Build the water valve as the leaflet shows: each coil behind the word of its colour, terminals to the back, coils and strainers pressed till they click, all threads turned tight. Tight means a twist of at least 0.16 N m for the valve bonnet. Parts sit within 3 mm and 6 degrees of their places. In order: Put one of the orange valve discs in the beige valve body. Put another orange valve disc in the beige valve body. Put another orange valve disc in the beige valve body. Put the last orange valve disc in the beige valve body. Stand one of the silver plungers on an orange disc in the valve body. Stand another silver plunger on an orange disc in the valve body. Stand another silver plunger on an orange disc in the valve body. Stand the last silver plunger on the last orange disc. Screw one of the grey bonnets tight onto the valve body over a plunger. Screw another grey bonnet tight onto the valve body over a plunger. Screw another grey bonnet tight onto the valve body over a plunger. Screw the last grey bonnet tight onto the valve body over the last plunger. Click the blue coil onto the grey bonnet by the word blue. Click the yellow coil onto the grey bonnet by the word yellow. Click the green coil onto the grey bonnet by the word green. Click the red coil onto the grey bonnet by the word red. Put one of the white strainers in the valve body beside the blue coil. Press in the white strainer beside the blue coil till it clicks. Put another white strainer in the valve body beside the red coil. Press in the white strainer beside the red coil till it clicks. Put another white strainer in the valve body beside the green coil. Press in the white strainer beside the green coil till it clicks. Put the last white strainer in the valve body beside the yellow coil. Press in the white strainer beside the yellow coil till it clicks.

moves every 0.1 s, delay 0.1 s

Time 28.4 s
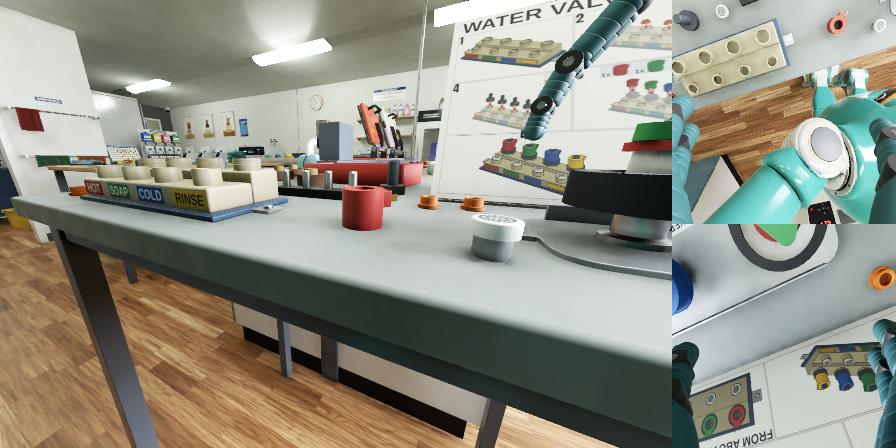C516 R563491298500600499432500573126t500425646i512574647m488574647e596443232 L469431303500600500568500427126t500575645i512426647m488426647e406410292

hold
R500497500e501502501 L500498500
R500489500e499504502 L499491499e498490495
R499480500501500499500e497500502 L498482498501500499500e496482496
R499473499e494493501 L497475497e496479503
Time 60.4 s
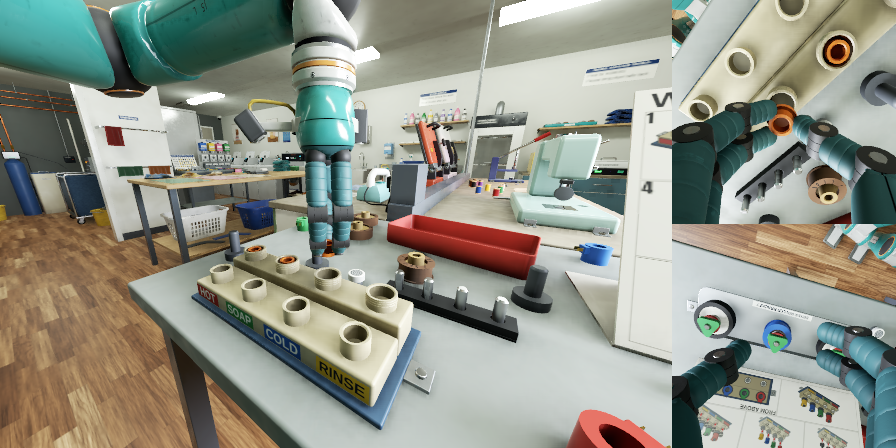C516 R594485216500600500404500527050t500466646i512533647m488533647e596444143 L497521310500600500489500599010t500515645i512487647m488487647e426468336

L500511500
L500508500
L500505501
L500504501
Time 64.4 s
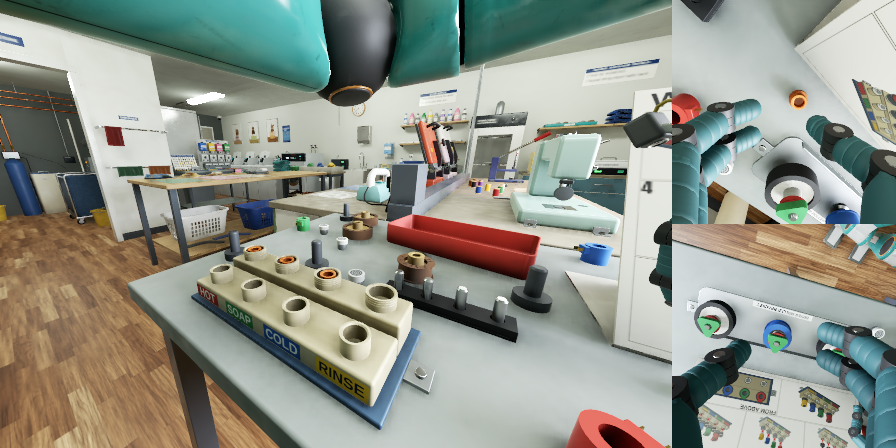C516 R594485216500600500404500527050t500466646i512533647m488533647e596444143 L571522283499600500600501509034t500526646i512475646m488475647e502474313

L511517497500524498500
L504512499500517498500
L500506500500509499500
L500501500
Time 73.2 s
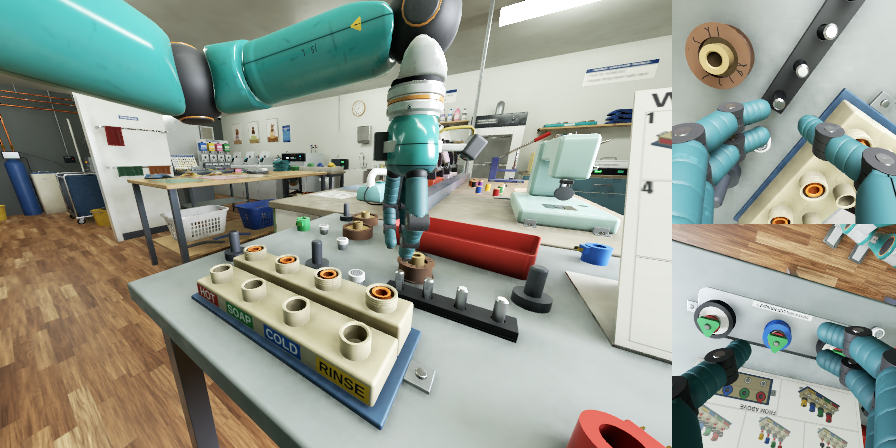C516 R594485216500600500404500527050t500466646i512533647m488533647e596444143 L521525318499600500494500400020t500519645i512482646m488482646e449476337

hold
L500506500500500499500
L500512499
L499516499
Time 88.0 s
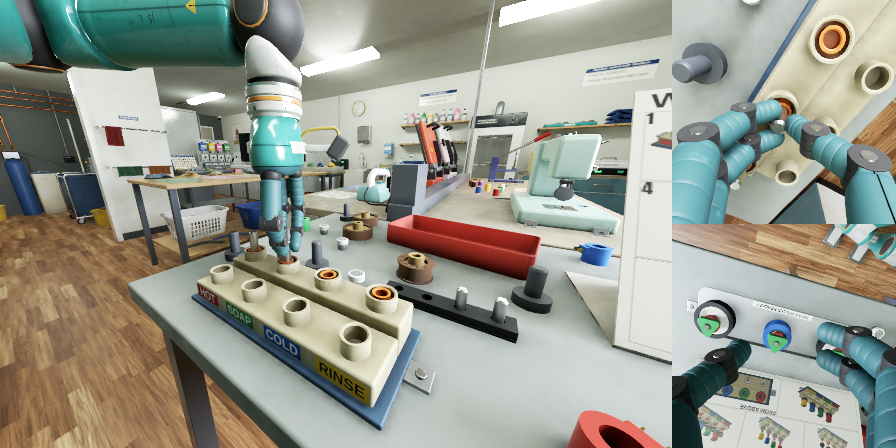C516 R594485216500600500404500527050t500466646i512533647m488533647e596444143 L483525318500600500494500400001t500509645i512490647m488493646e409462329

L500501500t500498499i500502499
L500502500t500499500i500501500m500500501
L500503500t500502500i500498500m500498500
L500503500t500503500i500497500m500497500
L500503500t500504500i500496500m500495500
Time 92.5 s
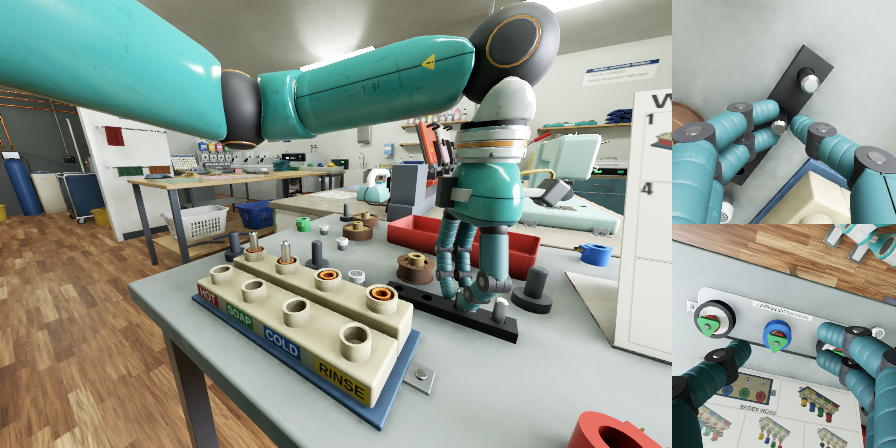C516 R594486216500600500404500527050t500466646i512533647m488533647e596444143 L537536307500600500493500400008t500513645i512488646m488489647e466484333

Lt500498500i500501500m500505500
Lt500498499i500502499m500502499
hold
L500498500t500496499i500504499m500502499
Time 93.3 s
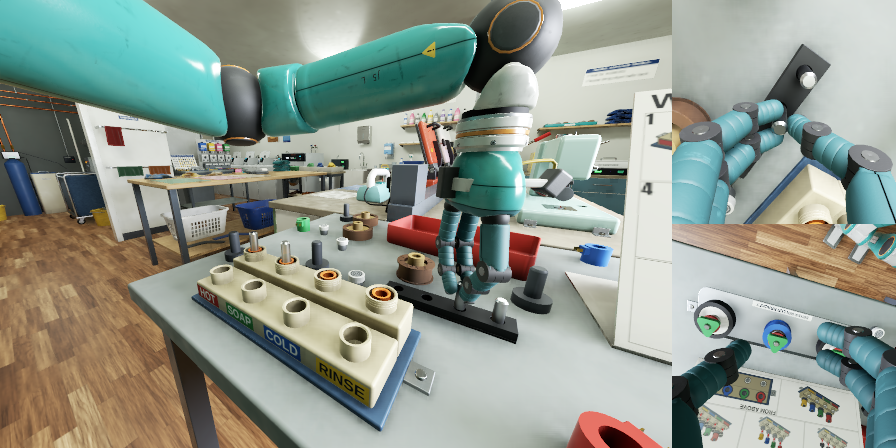C516 R594486216500600500404500527050t500466646i512533647m488533647e596444143 L536533307500600500493500400001t500510646i512491647m488493647e466483333

L495474500
L485469501
L472468501
L459476501
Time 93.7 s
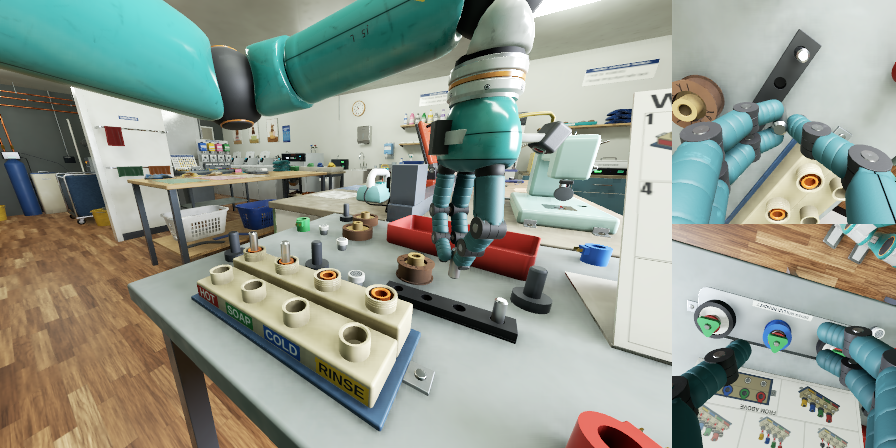C516 R594486216500600500404500527050t500466646i512533647m488533647e595444143 L532521307500600500493500400001t500510646i512492647m488493647e464478335

L450487501
L448495502
L450499502
L457500501
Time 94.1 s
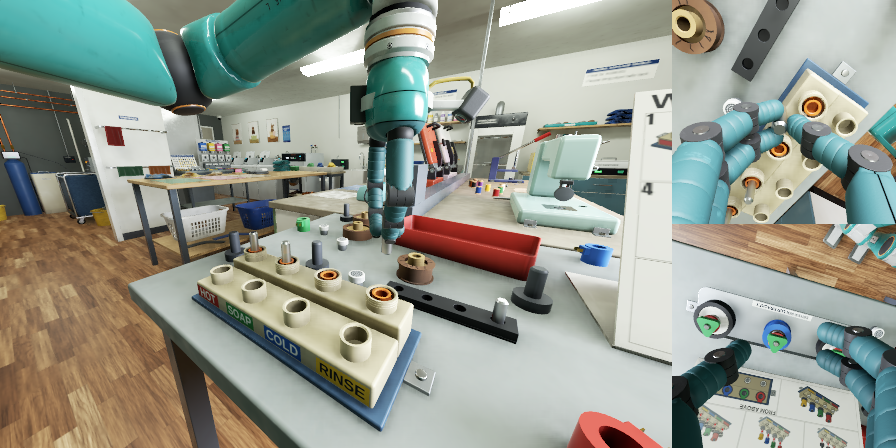C516 R594486216500600500404500527050t500466646i512533647m488533647e596444143 L513516308501600500494500400001t500510646i512492647m488493647e446472337

L466500500
L478500500
L486500500
L494500501
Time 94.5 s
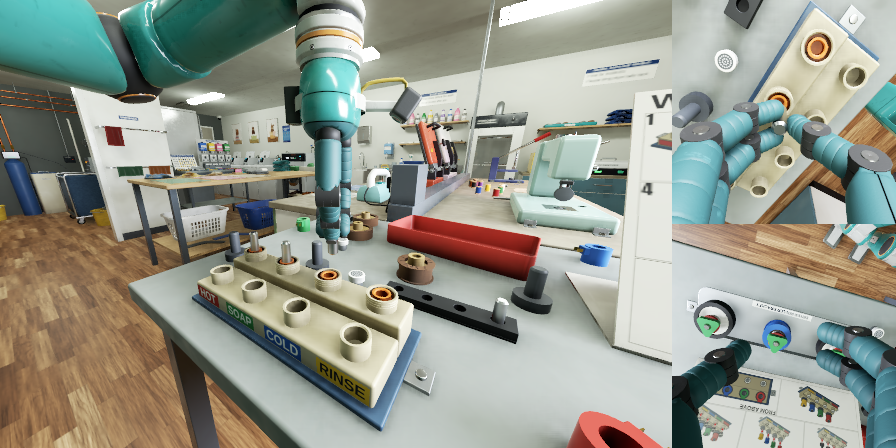C516 R594486216500600500404500527050t500466646i512533647m488533647e596444143 L498516308500600500494500400001t500510646i512492647m488493647e429469336

hold
L500500500
hold
L500501500
L500505501
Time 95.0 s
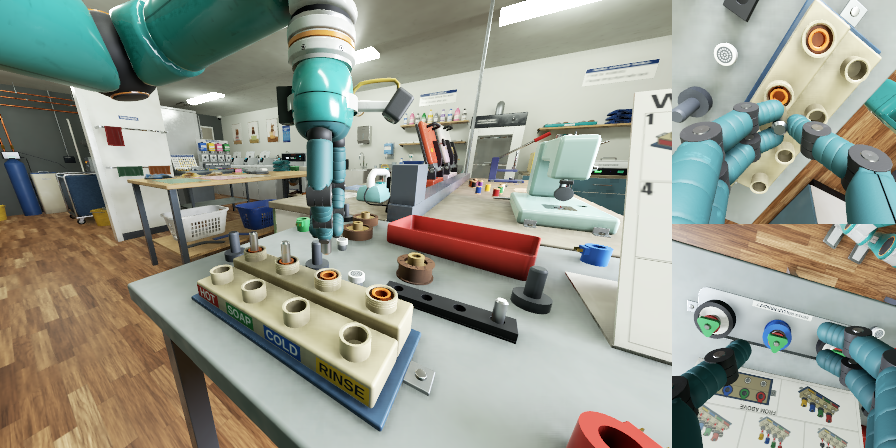C516 R594486216500600500404500527050t500466646i512533647m488533647e596444143 L496516308500600500494500400001t500510646i512492647m488493647e427468336

L500510502
L500512502
L500511501e499501500
L500509500
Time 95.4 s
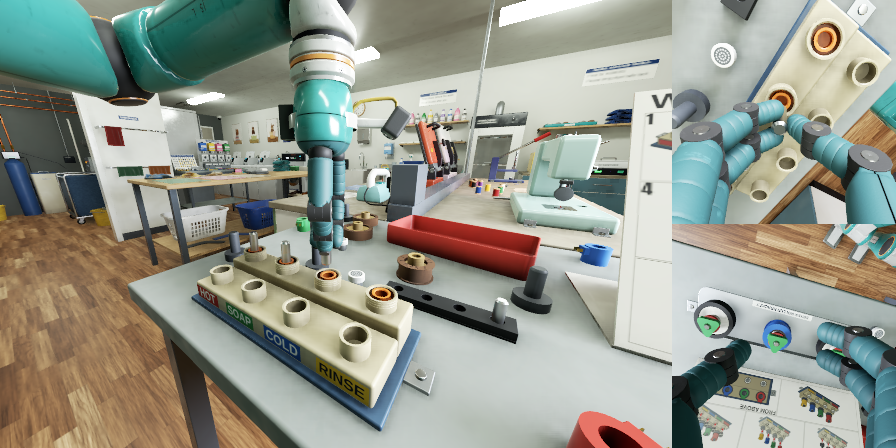C516 R594486216500600500404500527050t500466646i512533647m488533647e596444143 L496521309500600500494500400001t500510646i512492647m488493647e427470336

L500507500
L500505500
L500504500
L500504500
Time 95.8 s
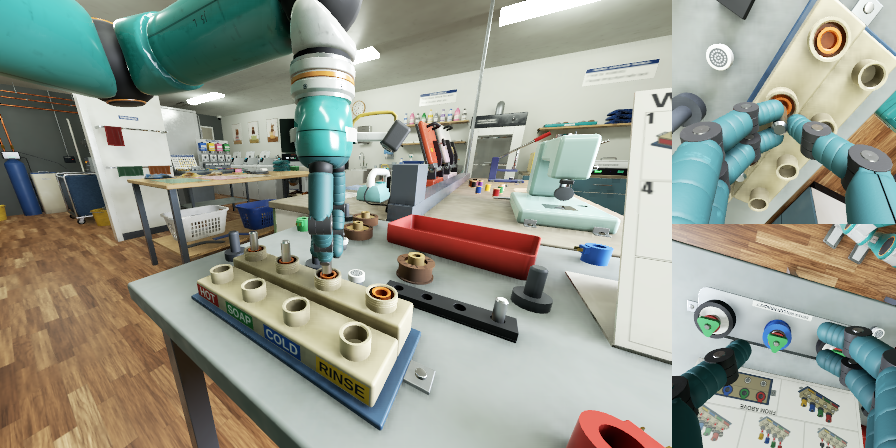C516 R594485216500600500404500527050t500466646i512533647m488533647e596444143 L496523309500600500494500400001t500510646i512492647m488493647e426470336

L500504500
L500504500
L500503500
hold
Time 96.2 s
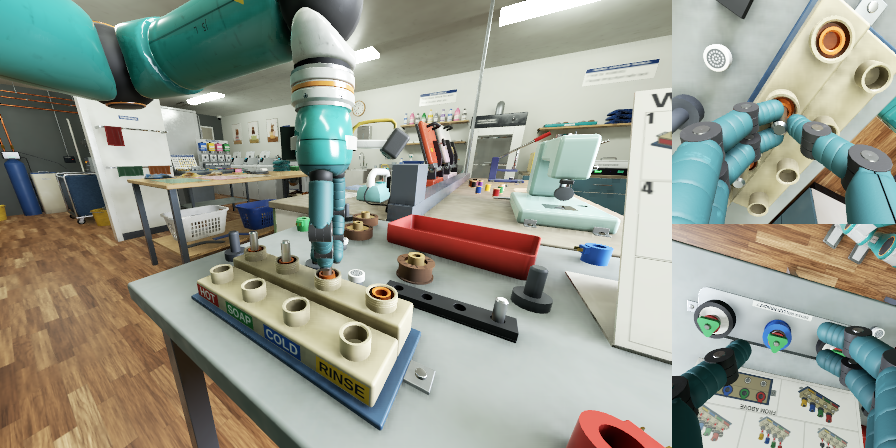C516 R594485216500600500404500527050t500466646i512533647m488533647e596444143 L496525309500600500494500400001t500510646i512492647m488493647e426471336

hold
hold
L500501500t500498499i500502499m500502499
L500503500t500503499i500497499m500497499
L500503500t500508500i500492500m500491500
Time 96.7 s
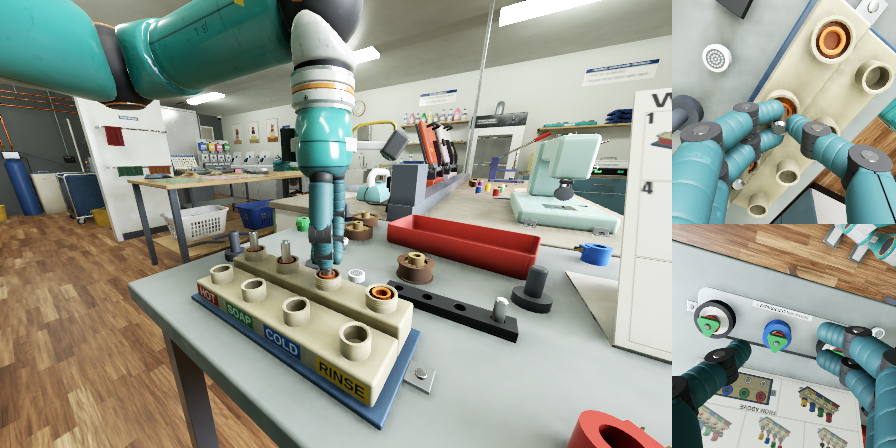C516 R594485216500600500404500527050t500466646i512533647m488533647e596444143 L497525309500600500494500400001t500510646i512492647m488493647e426471336

L500503500t500509500i500490500m500489500
Lm500490500
Lm500495500
L500496500
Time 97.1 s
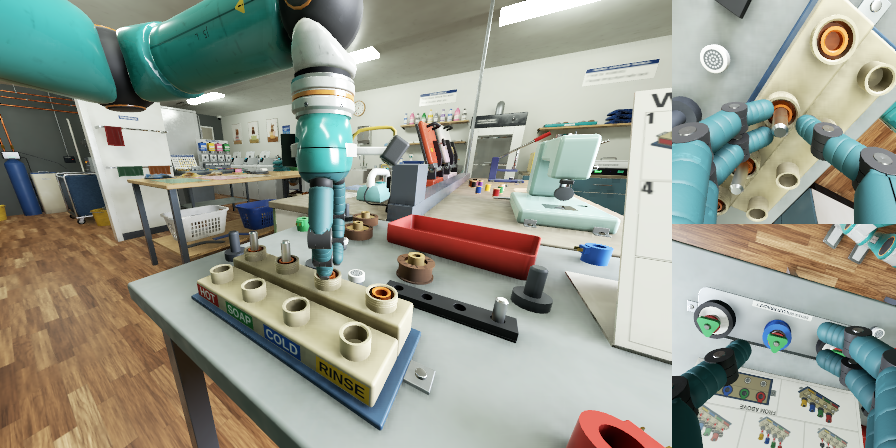C516 R594485216500600500404500527050t500466646i512533647m488533647e596444143 L497526309500600500494500400018t500519645i512483647m488483646e426472336

L500490500
L500483500
L502480499
L513486498
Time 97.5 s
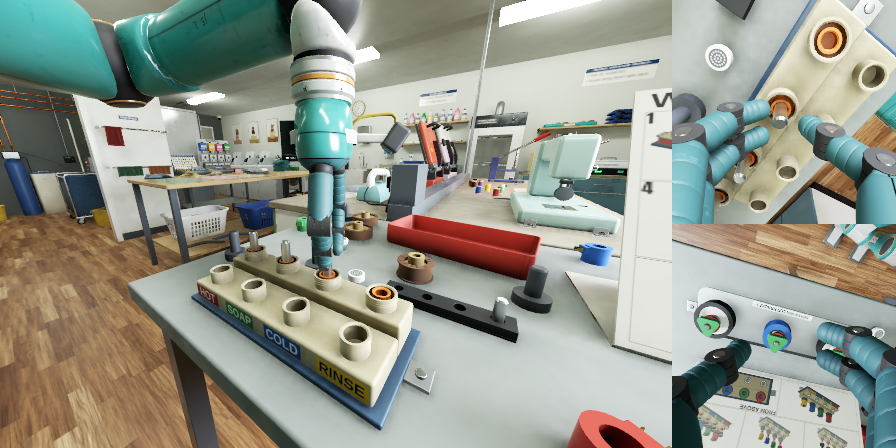C516 R594485216500600500404500527050t500466646i512533647m488533647e596444143 L497522309500600500493500400021t500520645i512482647m488481646e426470336

L526495497
L538500495
L547501493
L552501492
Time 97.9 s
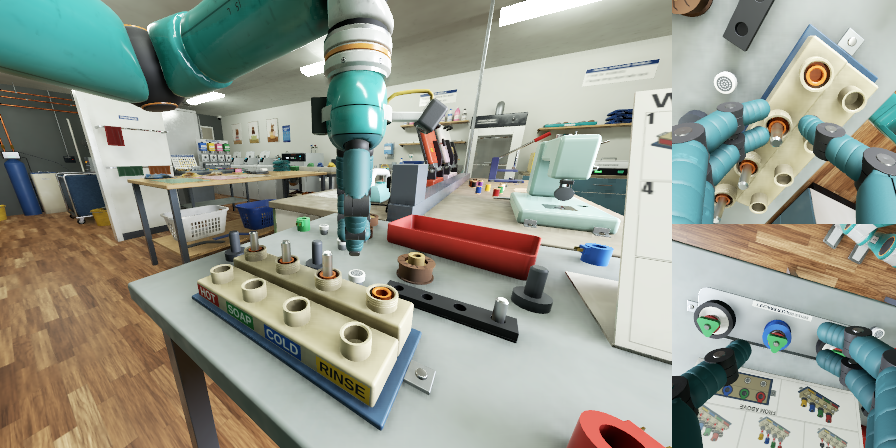C516 R594485216500600500404500527050t500466646i512533647m488533647e596444143 L507519308500600500494500400021t500520645i512481647m488481646e439472337

L554501492
L554502492
L551504492
L541508494
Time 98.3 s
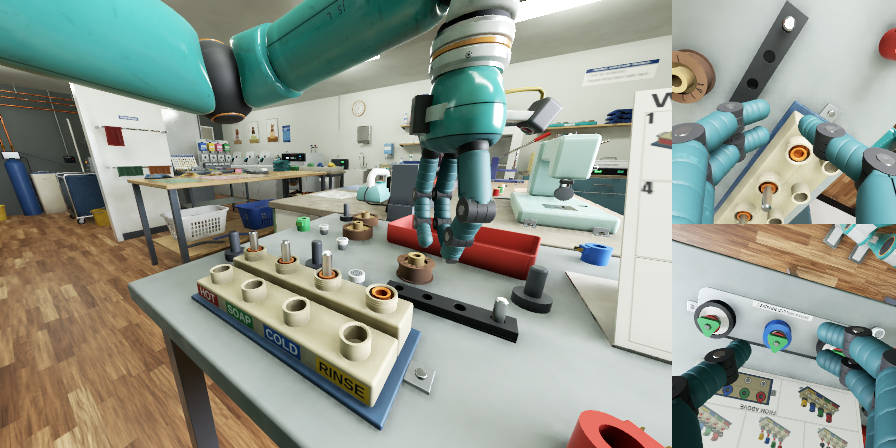C516 R594485216500600500404500527050t500466646i512533647m488533647e596444143 L527519304499600500494500400021t500520645i512481647m488481646e463476335

L531512496
L518513498
L507511499
L502507500
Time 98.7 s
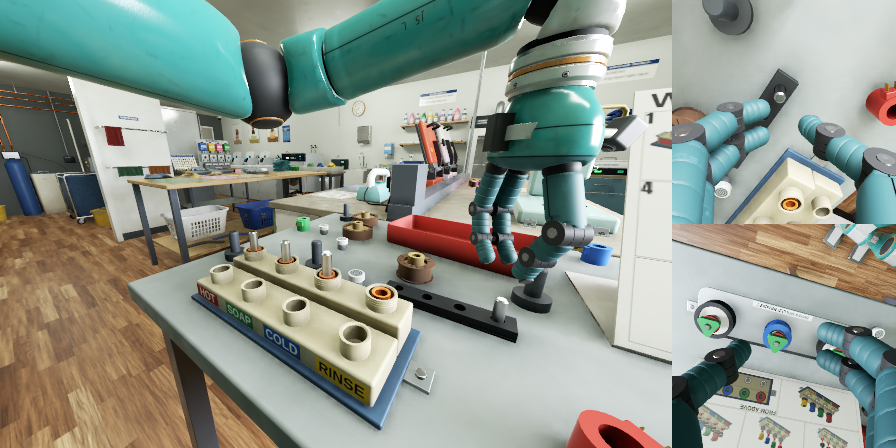C516 R594485216500600500404500527050t500466646i512533647m488533647e596444143 L544523302499600500493500400021t500520645i512481647m488481646e476478331

hold
hold
hold
L499505500
L499511500
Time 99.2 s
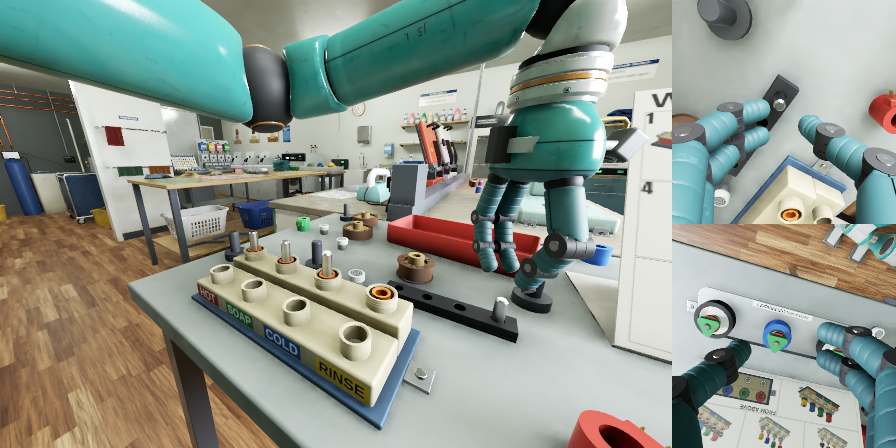C516 R594485216500600500404500527050t500466646i512533647m488533647e596444143 L545525302500600500493500400021t500520645i512481647m488481646e476479331

L500516500
L500518499
L500517500
L500513500t500497500i500503500m500503500
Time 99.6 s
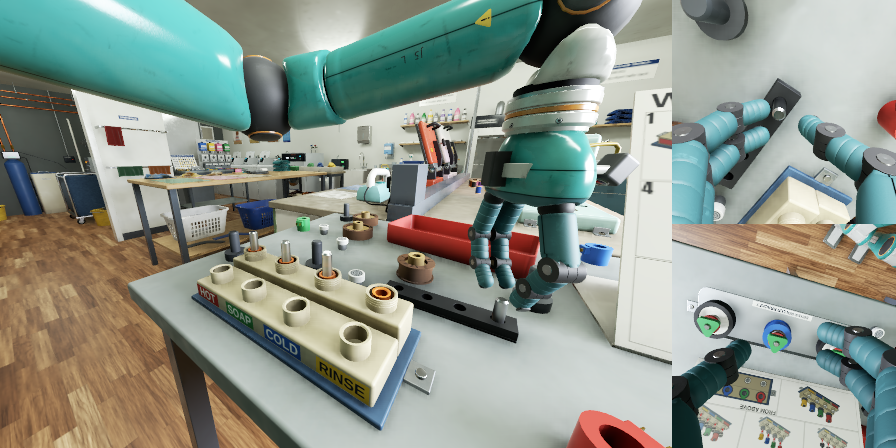C516 R594485216500600500404500527050t500466646i512533647m488533647e596444143 L544531302500600500493500400021t500520645i512481647m488481646e475482330

L500509500t500497499i500502499m500502499
L500506500t500498500i500502500m500502500
L500503500t500498500i500502500m500502500
Lt500500501i500501501m500501501
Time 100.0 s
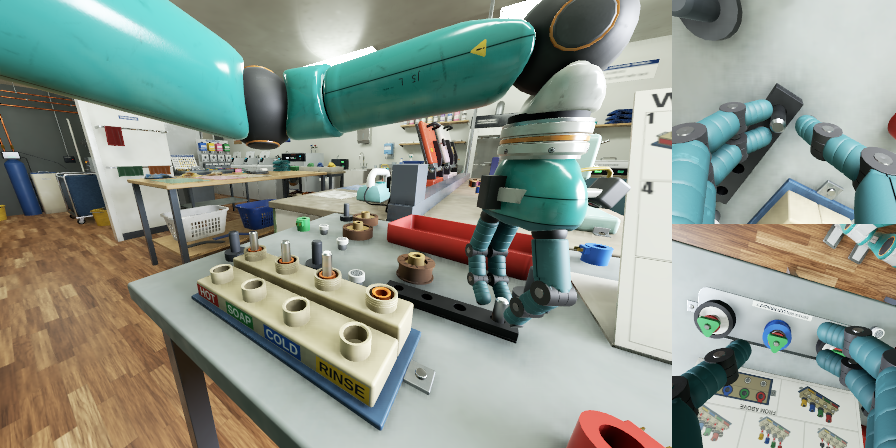C516 R594485216500600500404500527050t500466646i512533647m488533647e596444143 L544536302500600500493500400017t500517645i512483646m488483646e475484330

Lt500498499i500502499m500502499
Lt500501500i500499500m500499500
Lt500496500i500504500m500504500
hold
Lt500496500i500504500m500504500
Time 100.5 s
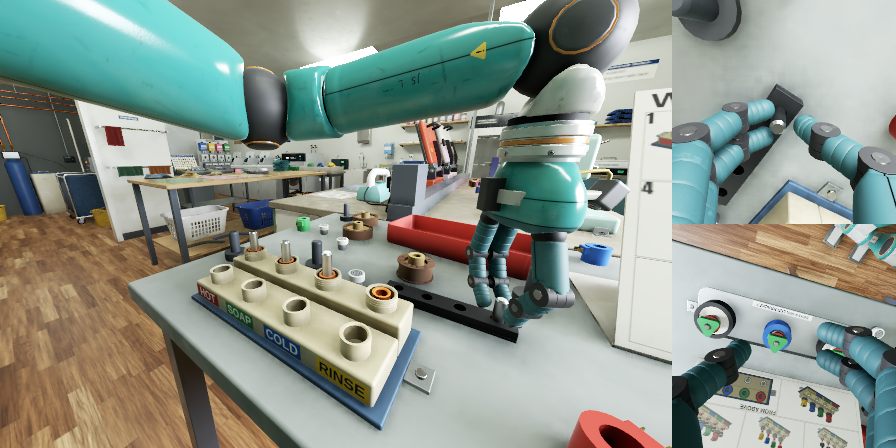C516 R594485216500600500404500527050t500466646i512533647m488533647e596444143 L544536302500600500493500400012t500515645i512486647m488486646e475485330

Lt500496500i500505500m500505500
Lt500496500i500505500m500505500
Lt500496500i500505500m500505500
Lt500501500i500500499m500505500
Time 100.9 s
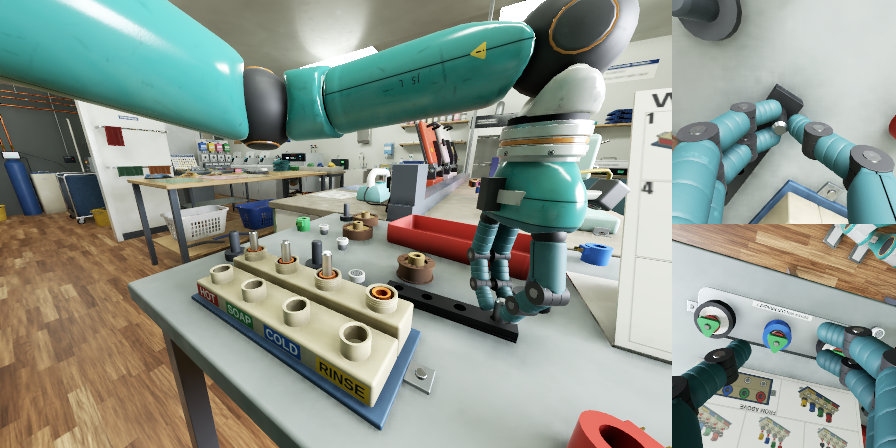C516 R594485216500600500404500527050t500466646i512533647m488533647e596444143 L544536302500600500493500400004t500511645i512490647m488490647e475485330

Lt500498499i500502499m500501499
Lt500497499i500503499m500502499
L500498500
L500494500m500502499
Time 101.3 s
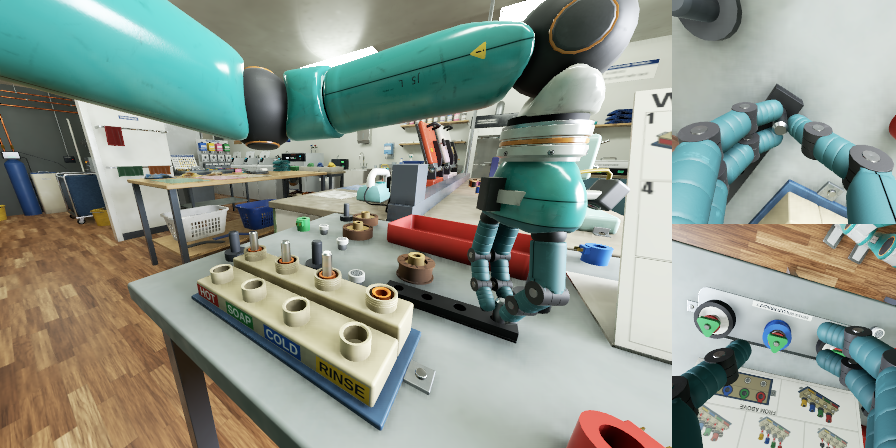C516 R594485216500600500404500527050t500466646i512533647m488533647e596444143 L544536302500600500493500400002t500511645i512491647m488492647e475485330

L500490500t500496499i500503499
L499486500
L498478500
L493470499
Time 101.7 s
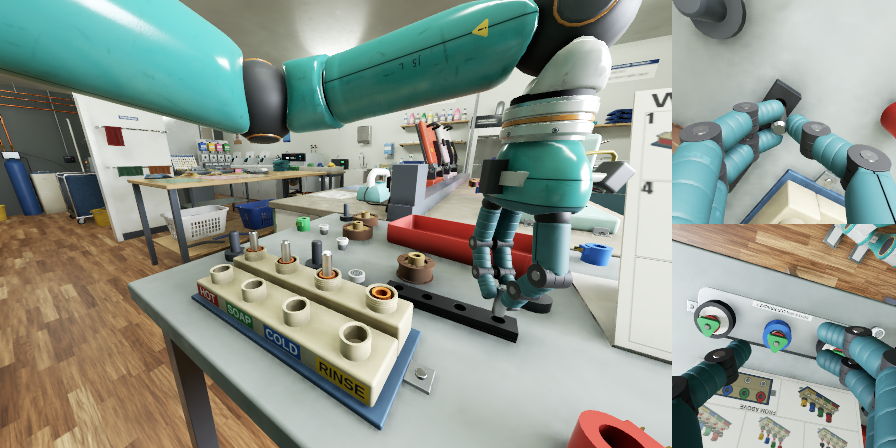C516 R594485216500600500404500527050t500466646i512533647m488533647e596444143 L544531302500600500493500400001t500510646i512491647m488492647e475482331

L479466498e485479507
L464468497e472471511
L452478496e460475513
L446491495e455487511
